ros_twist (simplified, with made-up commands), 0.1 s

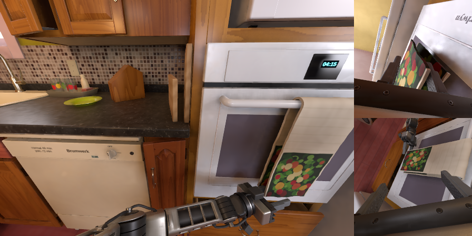R 341 -515 1006, 34 62 -71, 42 58 70, 110. L 461 -287 692, 38 -92 0, 91 38 -18, 49. Head 10 24. Camera 131 16 1114, 90 16 -41, 17 -98 0

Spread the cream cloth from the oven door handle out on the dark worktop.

right_twist: {linear: {x: 0.000, y: 0.000, z: 0.000}, angular: {x: 0.00, y: 0.00, z: 0.00}}
right_gripper: {position: 0.110}
left_twist: {linear: {x: 0.011, y: -0.095, z: -0.002}, angular: {x: -0.02, y: 0.00, z: -0.02}}
left_gripper: {position: 0.045}
head: {pan: 0.00, tilt: 0.00}
